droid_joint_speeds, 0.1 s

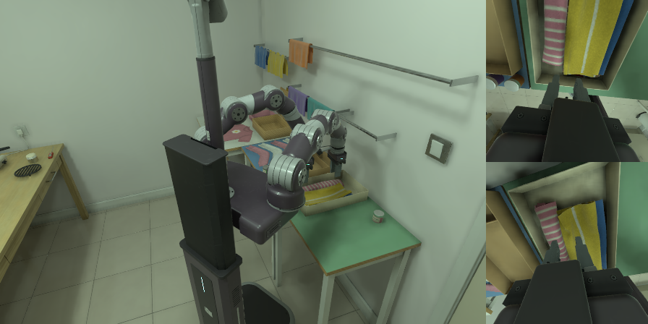R joints -9 70 7 51 -2 50 44, 610 -105 125, 4 -2 -100, -56 -83 -1, 33. L joints -26 47 23 80 1 30 -8, 462 -11 128, 0 -1 -100, -55 -84 1, 30. Torso joints 791. Base. Camera -569 -632 927, 61 61 -50, 68 -73 -6

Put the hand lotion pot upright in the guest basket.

[0.13, -0.40, 0.25, 0.46, -0.22, -0.37, 0.08, 0.60, 0.02, -0.17, 0.05, 0.16, 0.00, -0.04, -0.03, 0.68, 0.000, 0.000, 0.000, 0.00]
